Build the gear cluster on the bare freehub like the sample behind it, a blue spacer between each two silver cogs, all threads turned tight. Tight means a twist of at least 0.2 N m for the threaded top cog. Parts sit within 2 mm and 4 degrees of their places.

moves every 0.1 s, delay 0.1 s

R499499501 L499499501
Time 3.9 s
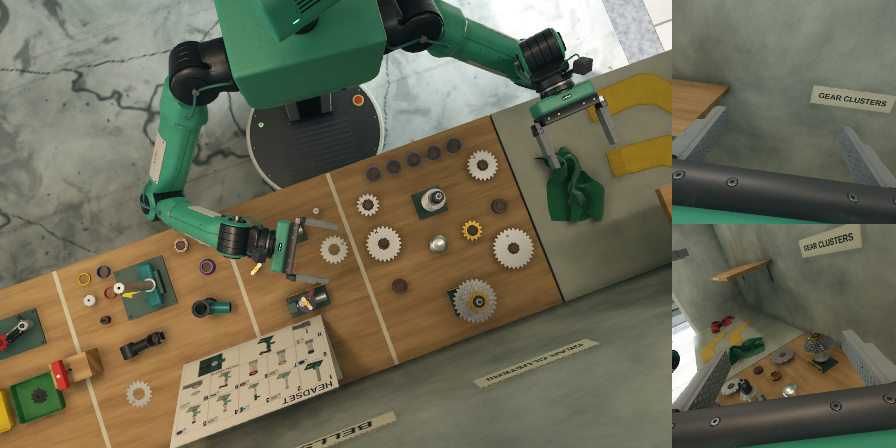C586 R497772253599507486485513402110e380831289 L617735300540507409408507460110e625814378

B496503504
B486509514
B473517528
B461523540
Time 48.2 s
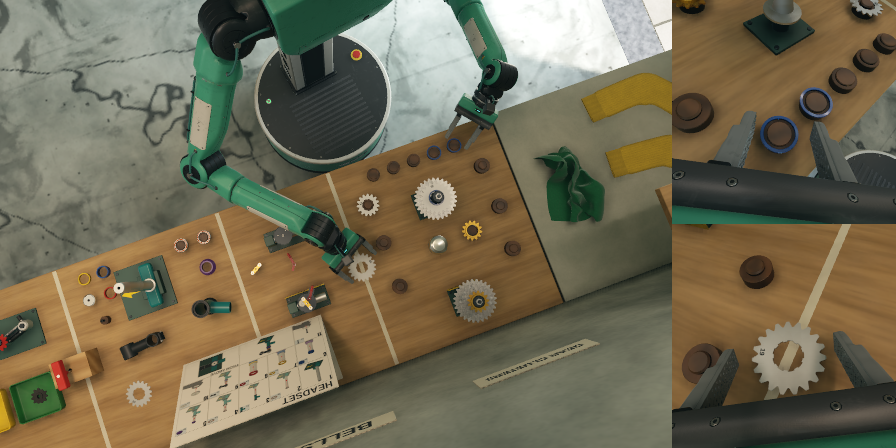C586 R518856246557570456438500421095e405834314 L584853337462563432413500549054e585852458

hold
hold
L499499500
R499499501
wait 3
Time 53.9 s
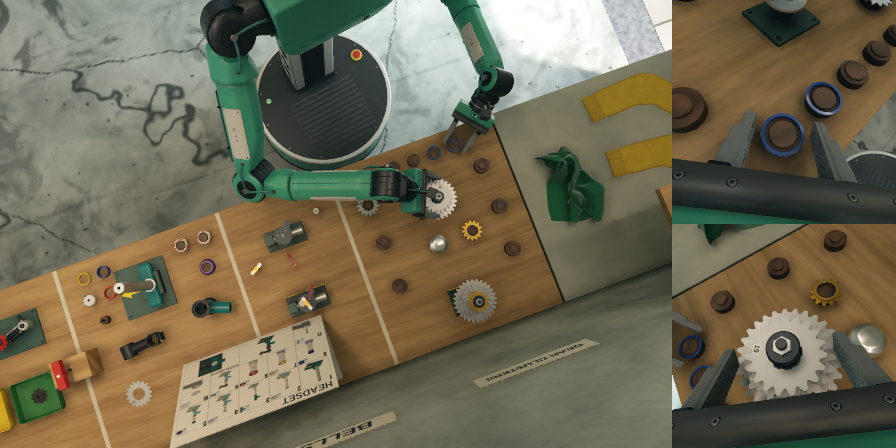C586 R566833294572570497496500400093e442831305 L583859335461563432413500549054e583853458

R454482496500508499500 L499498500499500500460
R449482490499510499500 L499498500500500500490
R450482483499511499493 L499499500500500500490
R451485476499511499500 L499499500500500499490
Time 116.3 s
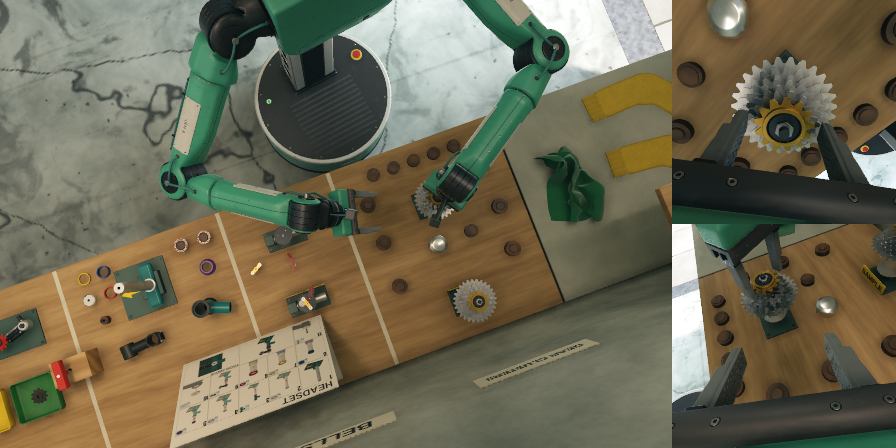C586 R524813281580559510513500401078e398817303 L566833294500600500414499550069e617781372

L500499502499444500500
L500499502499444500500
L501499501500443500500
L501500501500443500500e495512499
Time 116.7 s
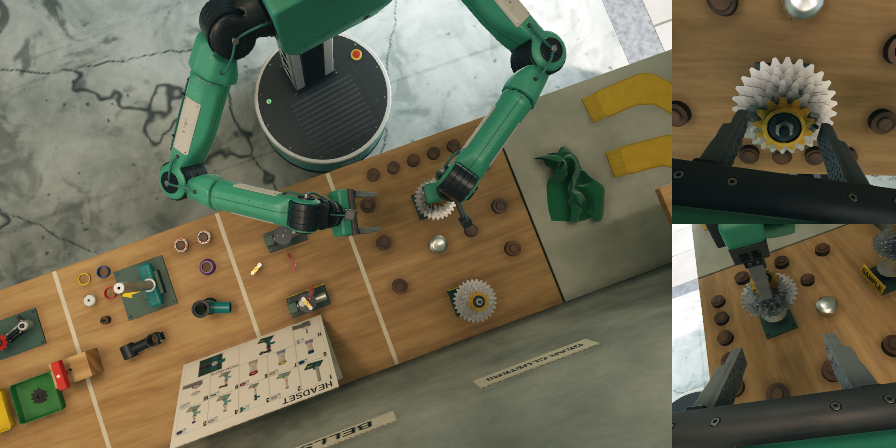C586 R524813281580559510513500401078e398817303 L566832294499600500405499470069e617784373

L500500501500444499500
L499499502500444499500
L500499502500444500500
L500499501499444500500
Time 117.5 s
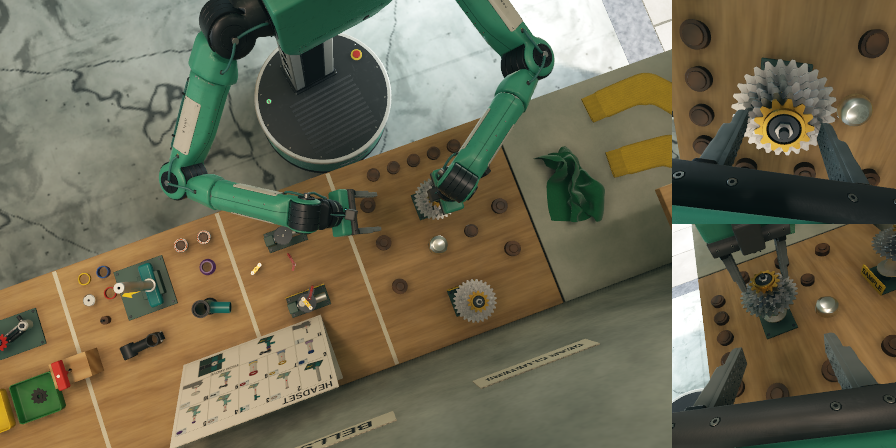C586 R524813281580559510513500401078e398817303 L566833294500600500539500408069e613793373

L500499501500478500500
hold
hold
L500500502500500500460
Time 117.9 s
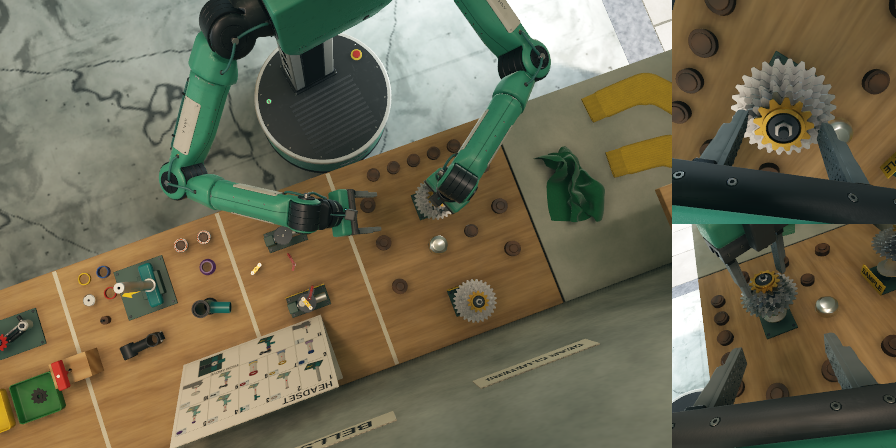C586 R524813281580559510513500401078e398817303 L566833294500600500565500424069e612795373

L500499502500500500460
L500499502500500500460
L500499502500500500490
L500499502500513500490
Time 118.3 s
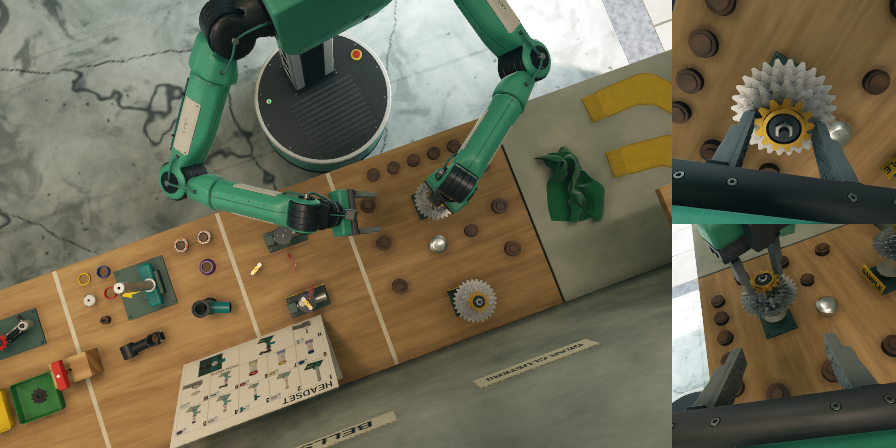C586 R524813281580559510513500401078e398817303 L566833294500600500565500424057e612795373

L500499501500535500490
L500499501500551500500
L500499501500556500500
L501499501500556500500
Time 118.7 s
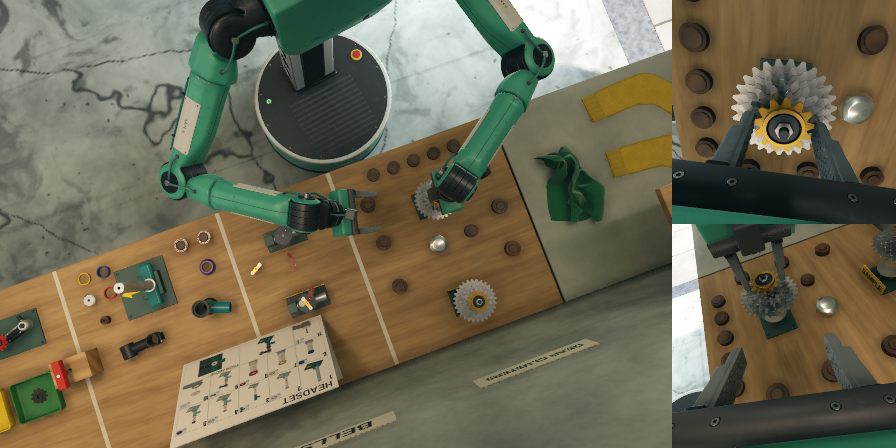C586 R524813282580559510513500401078e398817303 L566833294500600500516500401057e613792373

L501499501500556500500
L501499501500556500500
L501499501500557500500
L501499501500557500500
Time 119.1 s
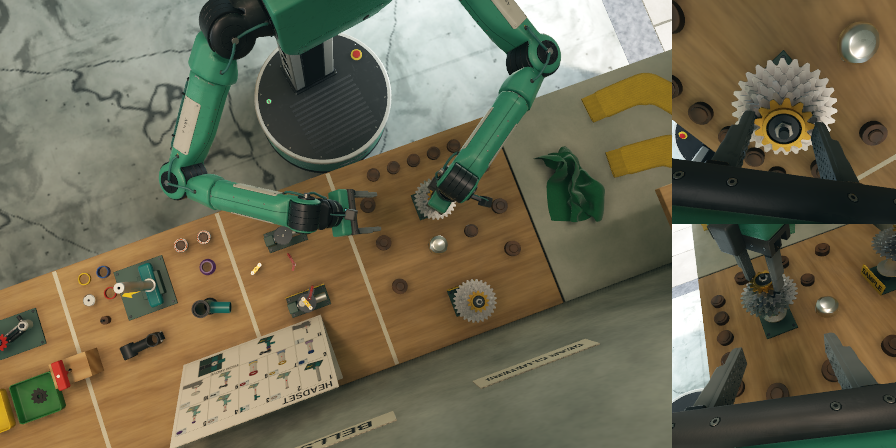C586 R524813281580559510513500401078e398817303 L566833294500600500438500422057e615788373

L501499501500556500500
L501499501500556500500
L501499501500556500500
L501499501500557500500
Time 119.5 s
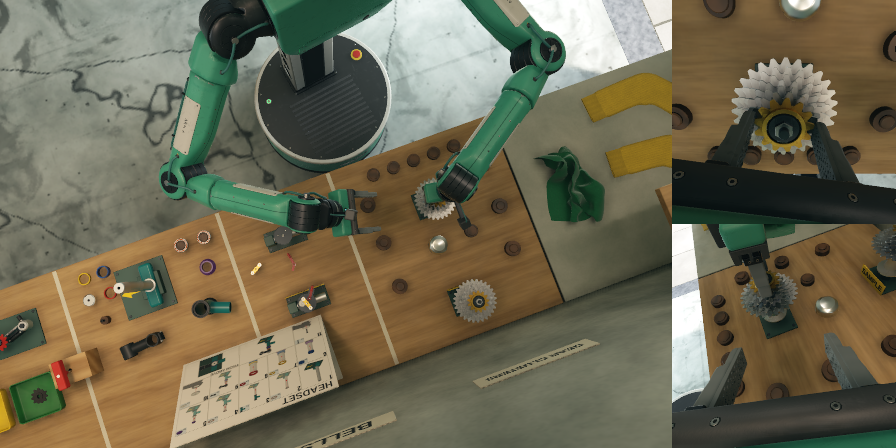C586 R524813281580559510513500401078e398817303 L566833294499600500400499493057e616784372

L501499501500557500500
L501499501500556500500
L501499501500556500500
L501499501500557500500
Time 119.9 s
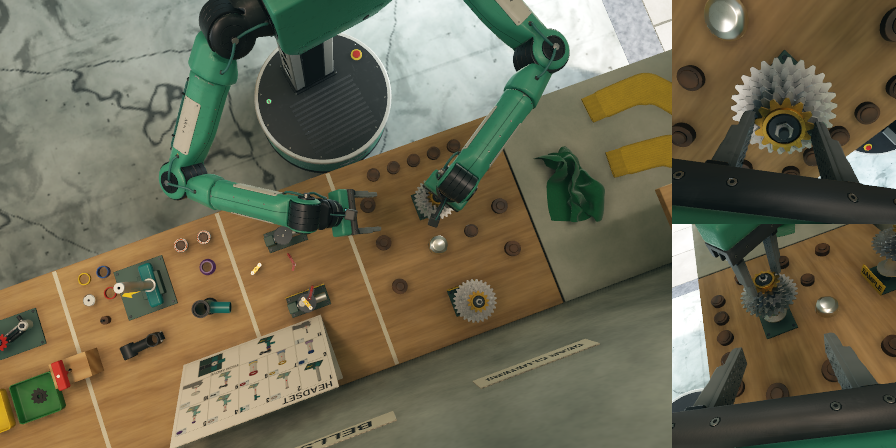C586 R524813281580559510513500401078e398817303 L566833294500600500428500569057e617781372

L501499501500557500500
L501499501500556500500
L501499501500556500500
L501499501500556499500
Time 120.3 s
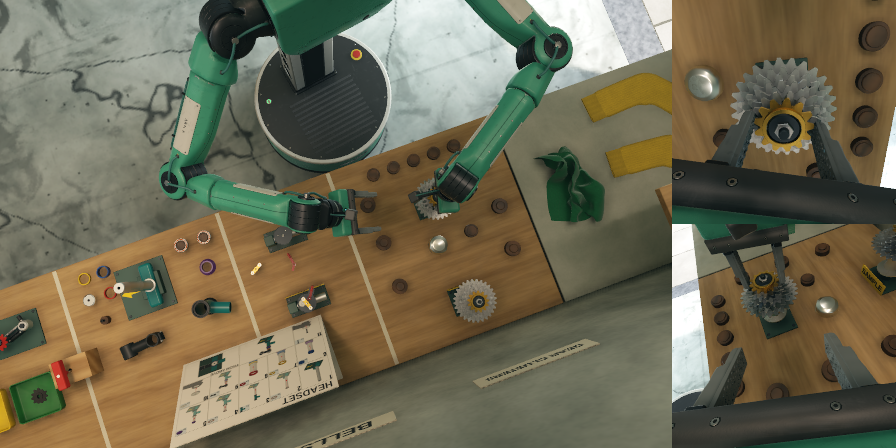C586 R524813281580559510513500401078e398817303 L566833294499600500503500600057e617778372

L501499501500556499500
L501499501501557500500
L501499501501557500500
L501499501500556499500
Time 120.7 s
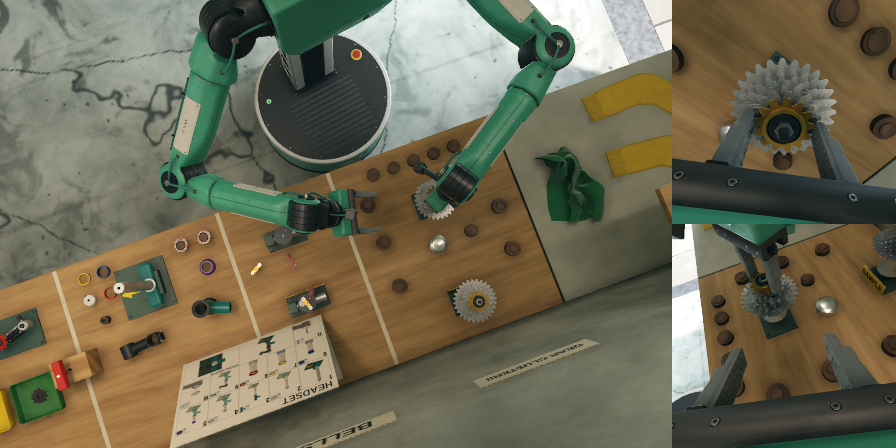C586 R524813281580559510513500401078e398817303 L566833294499600500577500564057e618776372

L501499501500556499500
L501499501500557499500
L501499501500557499500
L501499501500544499500
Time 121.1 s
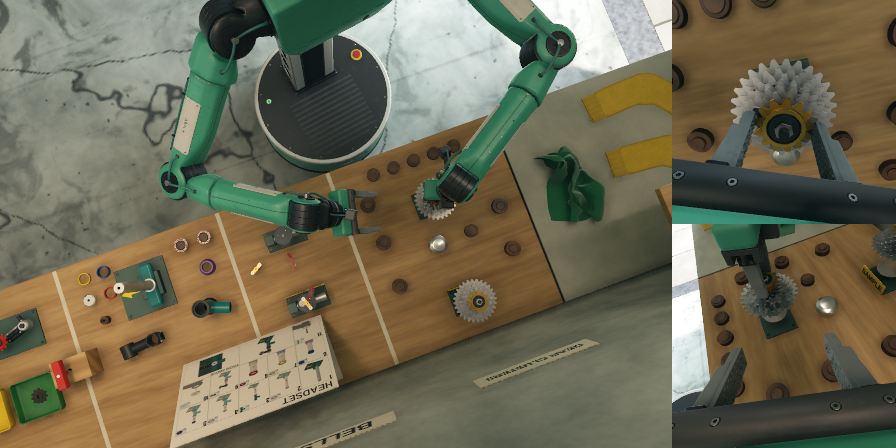C586 R524813281580559510513500401078e398817303 L566833294499600500599501486057e618774372

L501499501500522499500
hold
hold
L501499501499500500513
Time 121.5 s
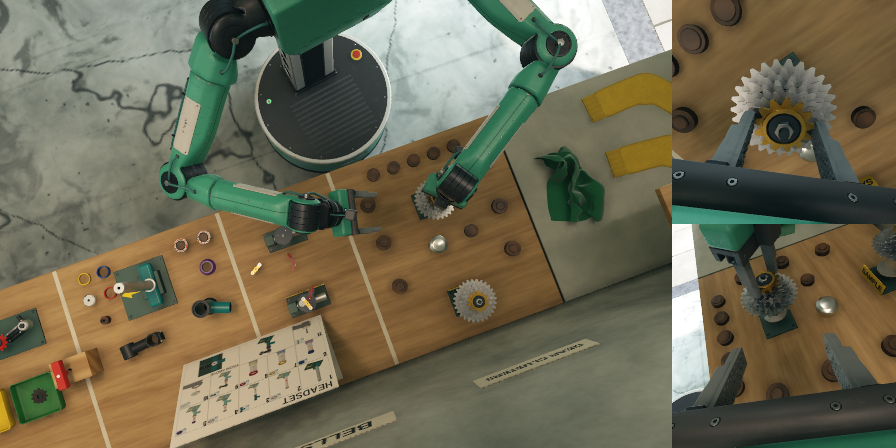C586 R524813281580559510513500401078e398817303 L566833294500600501591500458057e618773371

hold
hold
hold
L500499501500496499500
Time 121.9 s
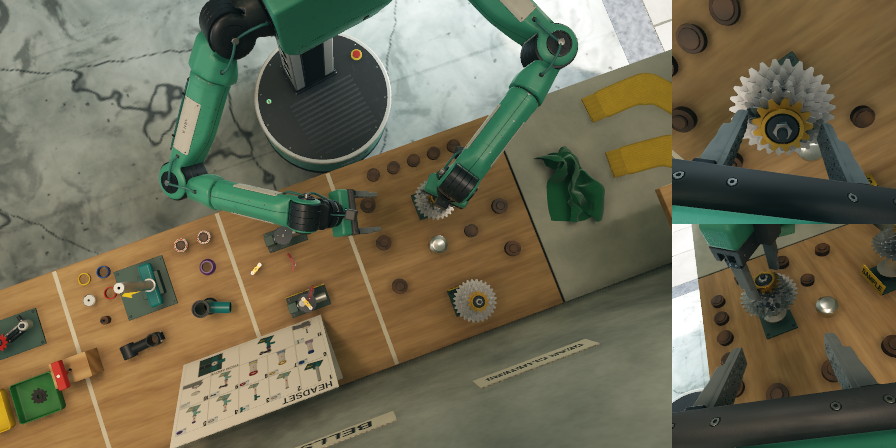C586 R524813281580559510513500401078e398817303 L566833294500600500591500458070e618773372

L500499501500480499500
L500499502500463500500
L500499502500454500500
L500499502499452500500
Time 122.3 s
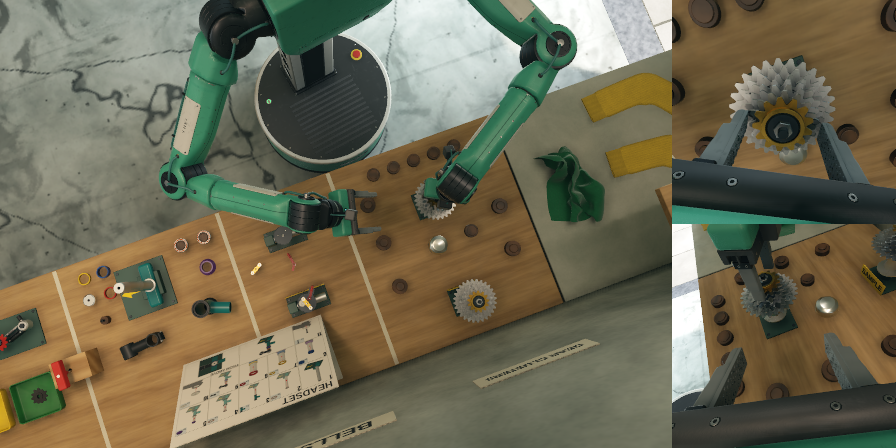C586 R524813281580559510513500401078e398817303 L566833294500600500600500493070e618773371

L500499501499452500500
L500499501499452500500
L500499501500452500500
L500499501500452500500
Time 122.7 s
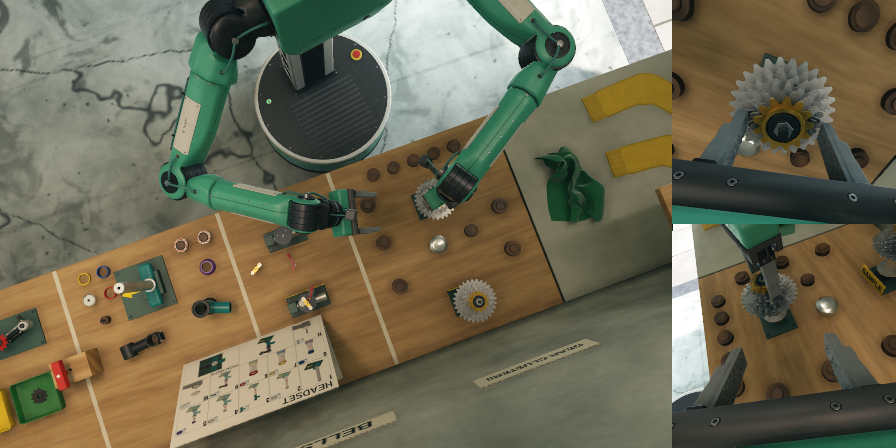C586 R524813281580559510513500401078e398817303 L566833294500600500580499560070e618775372

L500499501499452500500
L500499502499452500500
L500499502499452500500
L500499502499455500500
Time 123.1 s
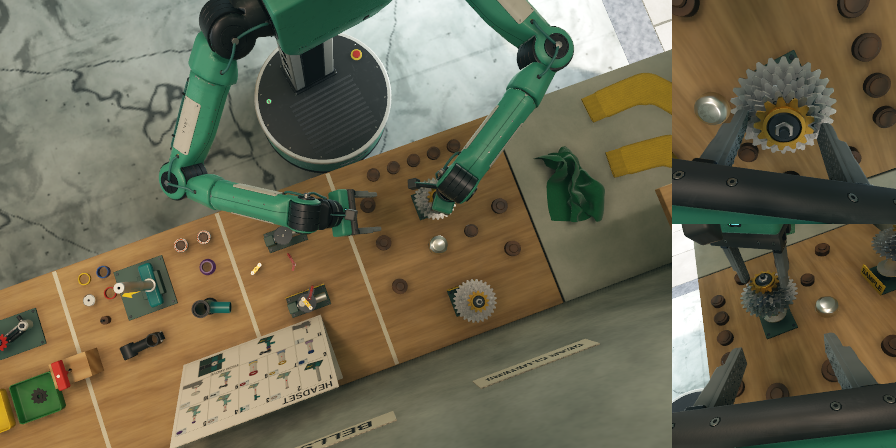C586 R524813281580559510513500401078e398817303 L566833294500600500521500598070e617777372

L500499501500472500500
L500499501500490500500
L500499501
L500499501500500500460
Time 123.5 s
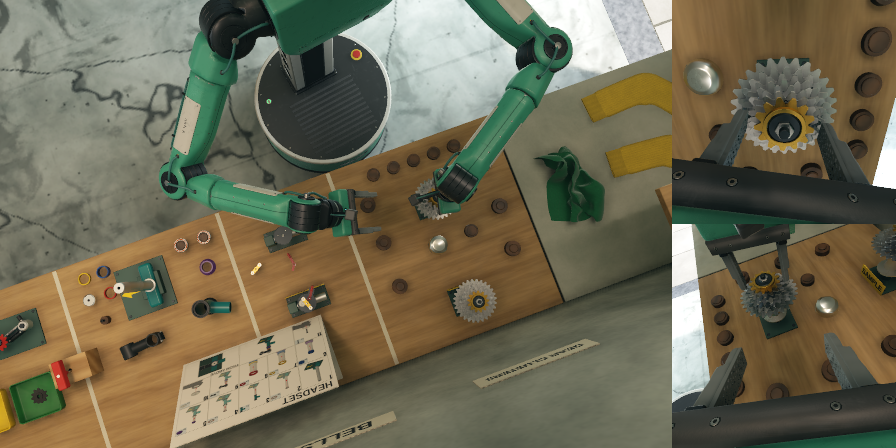C586 R524813281580559510513500401078e398817303 L566833294500600500487500599070e617778372

L501499501500500500460
L500499501499500500460
L500499501499501500490
L500499501500504500490
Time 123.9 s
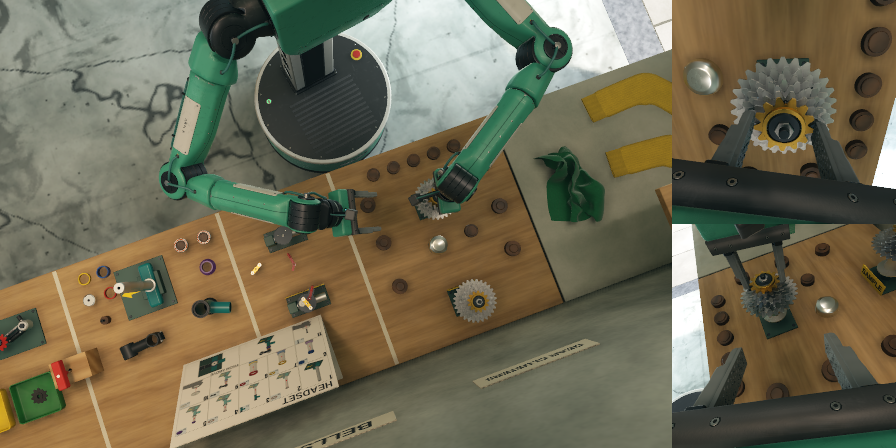C586 R524813281580559510513500401078e398817303 L566833294500600501487499599057e617778372

L500499501500522500490
L500499501500543500500
L500499501500553501500
L501499501500554501500
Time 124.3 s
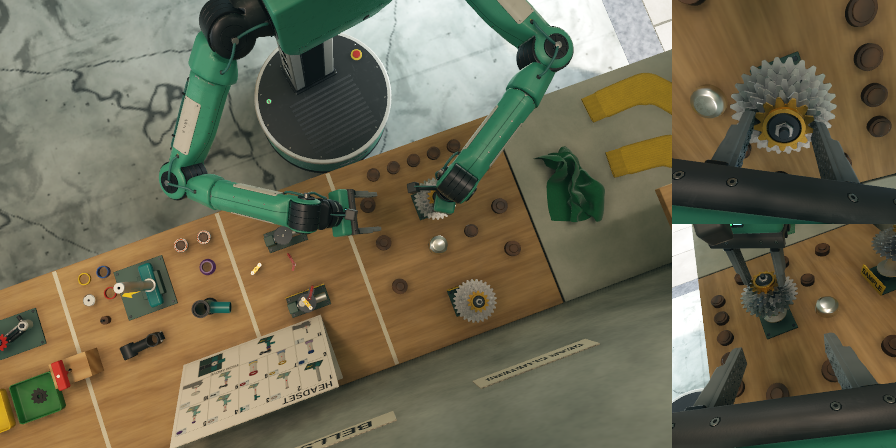C586 R524813281580559510513500401078e398817303 L566833294500600500529500596057e617777372

L501499501500555500500
L501499501500555500500
L501499501500555500500
L501499501500553500500
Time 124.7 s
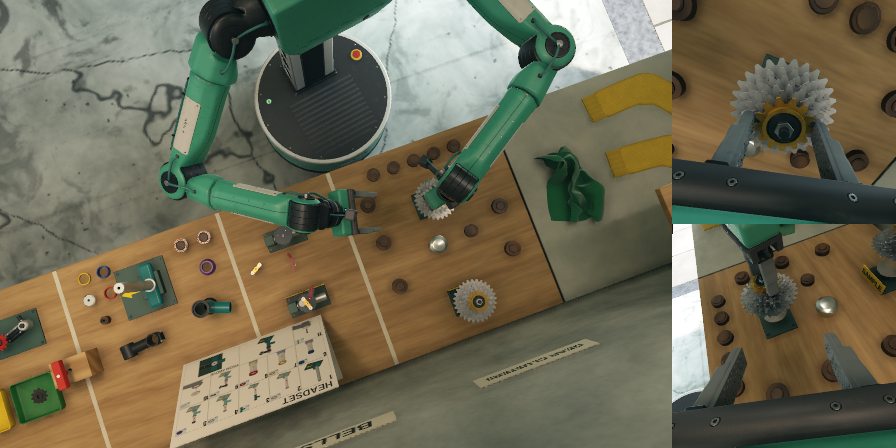C586 R524813281580559510513500401078e398817303 L566833294500600500589500545057e618775372

L501499501500543500500
L501499501500531500500
L501499501500523500500
L501499501500519500500
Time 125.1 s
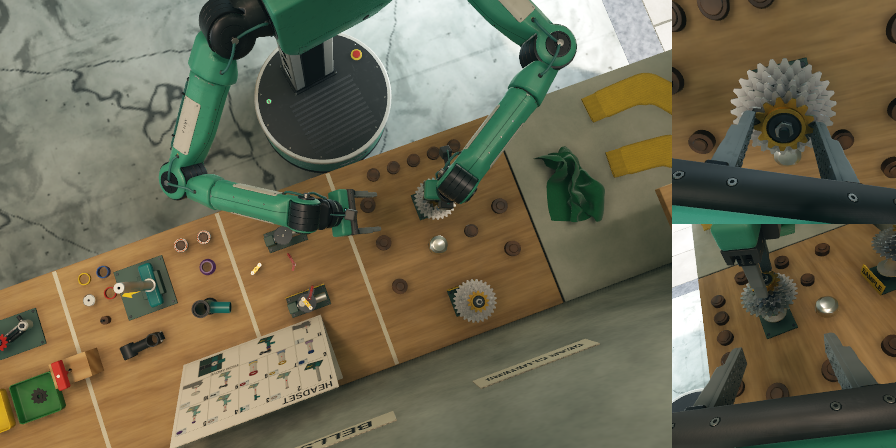C586 R524813281580559510513500401078e398817303 L566833294500600501600500490057e618774371

L501499502500516500500
L501499502500514499500
L501499502500514499500
L501499502500513500500
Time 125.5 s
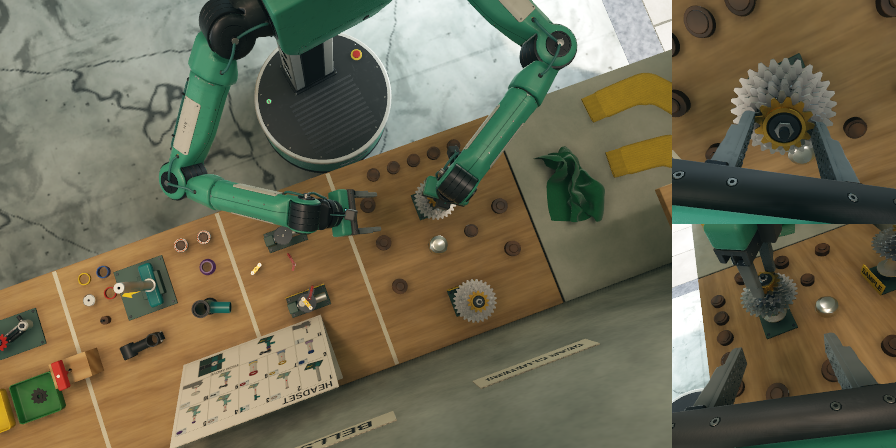C586 R524813281580559510513500401078e398817303 L565833294500600501596500471057e618773371

L501499502499509500500
hold
hold
L501499501500503499512
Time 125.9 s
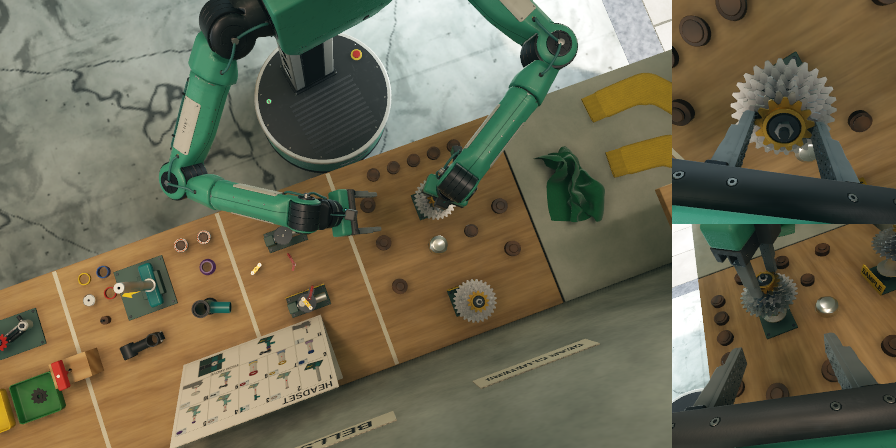C586 R524813281580559510513500401078e398817303 L565833294500600500593500464057e618773372

hold
hold
L500499502500501500500
L500497502500500500511
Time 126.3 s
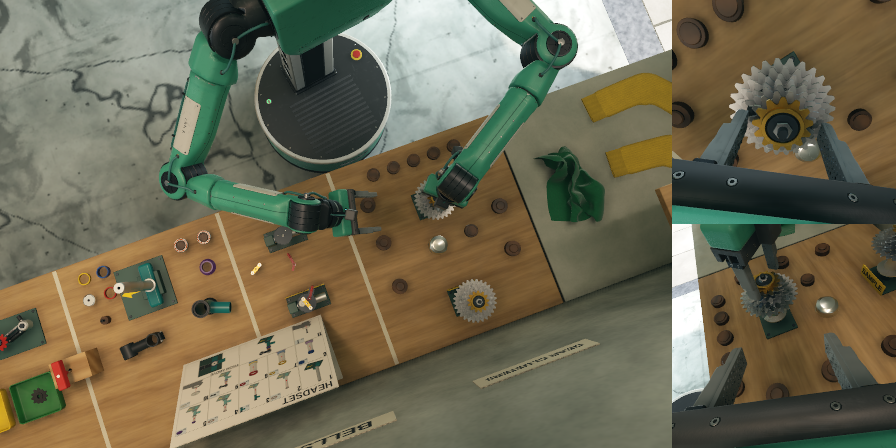C586 R524813281580559510513500401078e398817303 L566833294500600500593500462069e618773371

L500488502
L500476502
L502463505
L504457512
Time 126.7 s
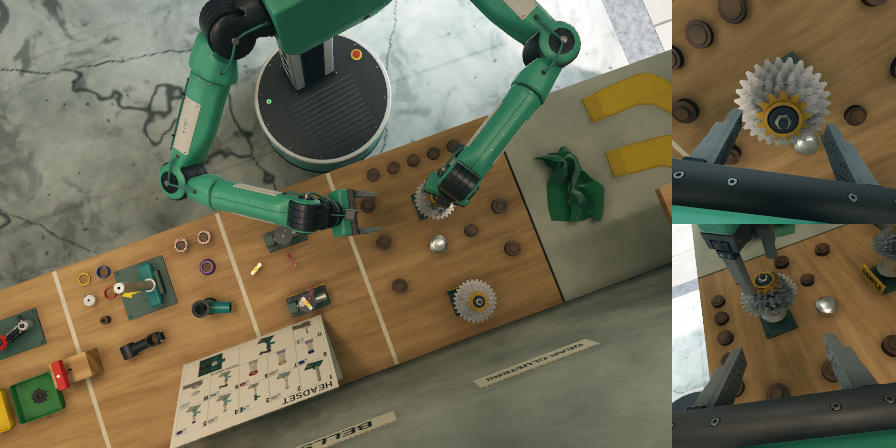C586 R524813281580559510513500401078e398817303 L566826294500600500593500462080e618770371

L510460525
L514468537
L518476543
L518481543
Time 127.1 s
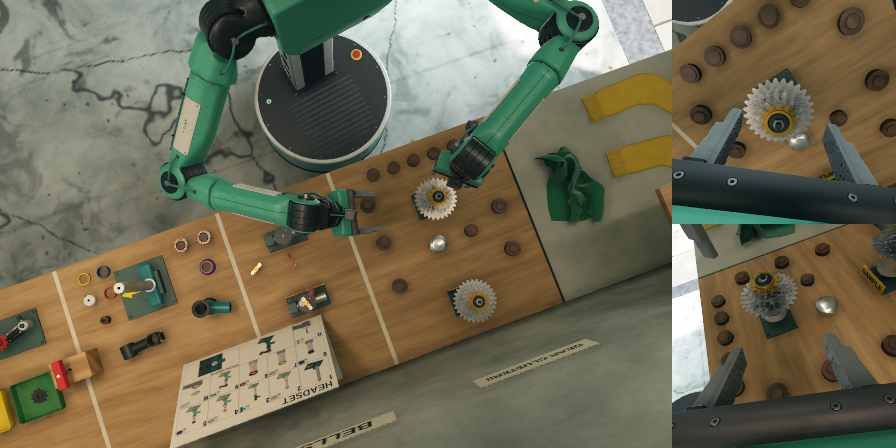C586 R524813281580559510513500401078e398817303 L570811306501600500593499462080e625763379

L514486537
L510490527
L505495515
hold
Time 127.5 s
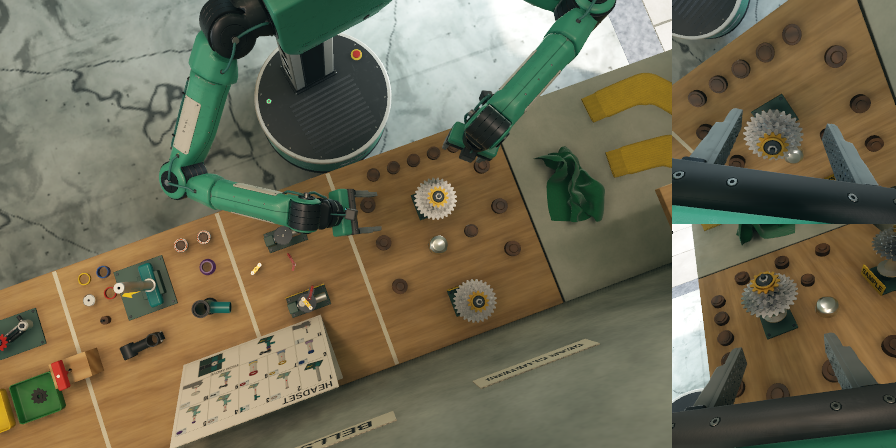C586 R524813282580559510513500401078e398817303 L576805319501600499593499462080e633760391

hold
hold
L500499501
hold
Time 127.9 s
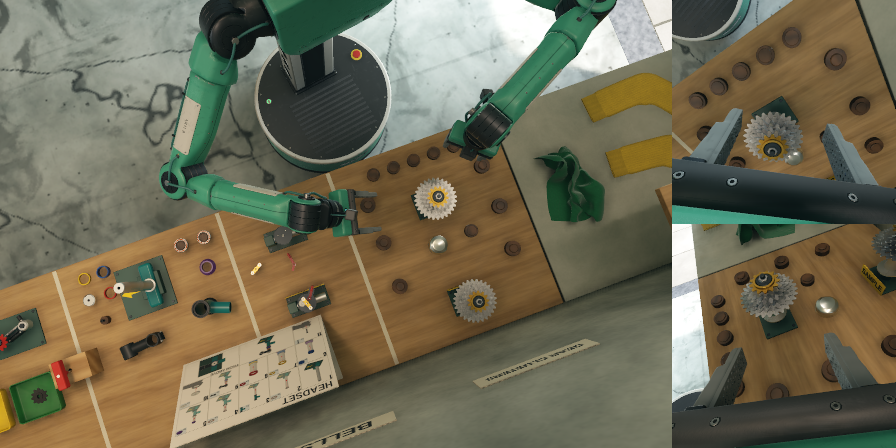C586 R524813281580559510513500401078e398817303 L576806320500600500593500462080e633760392

hold
hold
hold
hold
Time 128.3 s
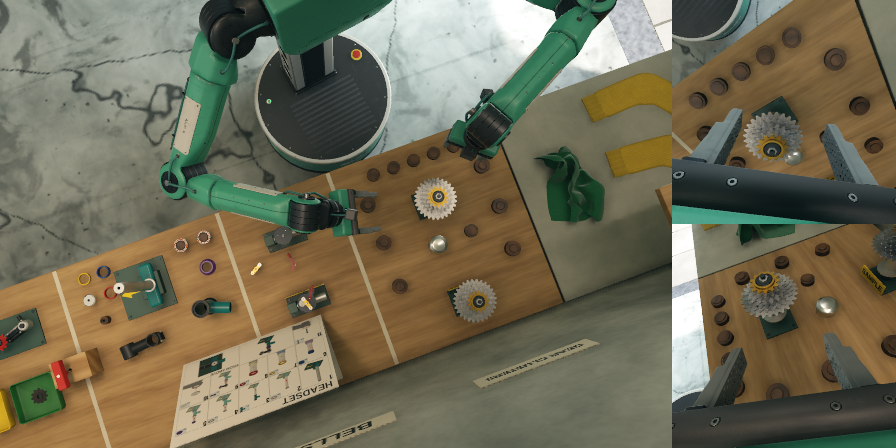C586 R524813281580559510513500401078e398817303 L576805320500600500593500462080e633760392

hold
hold
hold
hold
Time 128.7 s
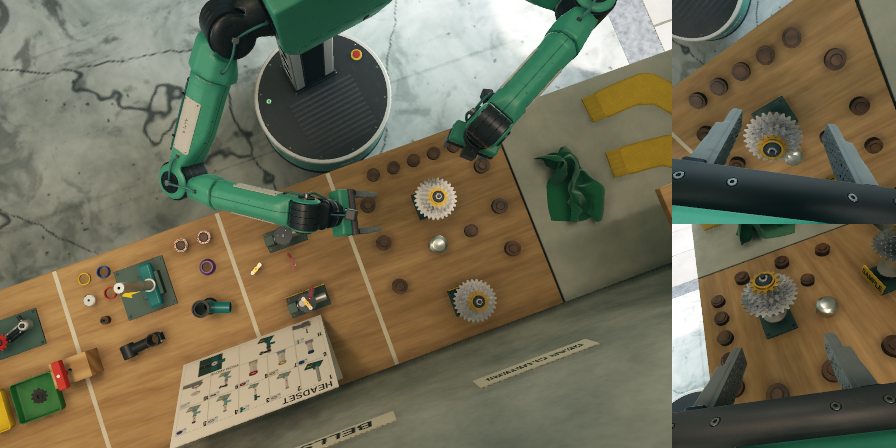C586 R524813281580559510513500401078e398817303 L576805320500600500593500462080e633760392

done
